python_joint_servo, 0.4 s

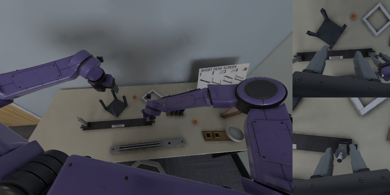R joints 107 9 59 107 62 59 58, 432 56 112, 27 16 -95, 50 -87 0, 38. L joints 140 73 56 130 64 98 27, 442 266 313, 33 1 -94, 3 -100 0, 60. Torso joints 759. Base. Camera 124 14 707, 60 11 -79, 18 -98 0
right.servo_j([1.861, 0.153, 1.022, 1.873, 1.081, 1.038, 1.007])
right.gripper.move(0.038)
left.servo_j([2.447, 1.268, 0.971, 2.274, 1.113, 1.703, 0.465])
left.gripper.move(0.060)
torso.move(0.759)
base.move(0.000, 0.000, 0.000)

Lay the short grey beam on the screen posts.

right.servo_j([2.039, 0.322, 1.101, 2.042, 1.206, 1.143, 0.920])
left.servo_j([2.298, 1.085, 1.008, 2.315, 1.244, 1.504, 0.415])
